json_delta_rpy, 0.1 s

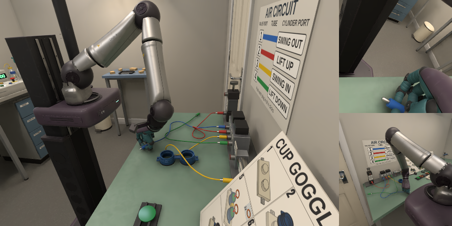R 317 -27 -3, -2 -2 -100, -80 59 0, 0, tips 17 36 105, 20 57 106, 6 43 69, -10 40 62, -21 40 56. Base. Camera 585 -603 454, -23 87 -43, 97 22 -7

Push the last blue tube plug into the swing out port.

{"arm": {"position": {"x": 9.8, "y": 0.9, "z": 12.9}, "rotation": {"roll": 0.0, "pitch": 0.2, "yaw": 5.8}, "index": {"index_x": 0.5, "index_y": -1.2, "index_z": -0.3}, "middle": {"middle_x": 0.0, "middle_y": 0.1, "middle_z": -1.8}, "ring": {"ring_x": 0.0, "ring_y": 0.0, "ring_z": -1.1}, "little": {"little_x": -0.7, "little_y": 0.0, "little_z": -1.1}}}
